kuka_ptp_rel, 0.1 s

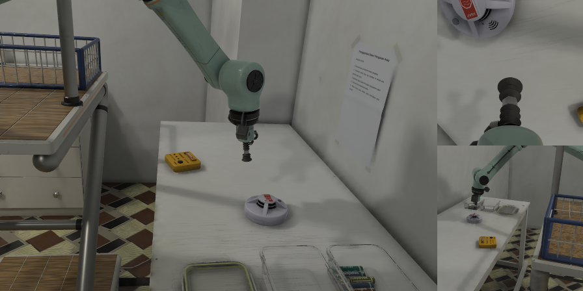R joints -82 62 24 81 -39 37 123, 245 643 105, 0 14 -99, 0 -99 -14, 40. Camera 1041 449 465, -92 14 -37, 12 99 7

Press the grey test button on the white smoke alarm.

PTP_REL {A1 1.43, A2 2.70, A3 1.71, A4 -4.98, A5 0.19, A6 1.69, A7 -2.96}
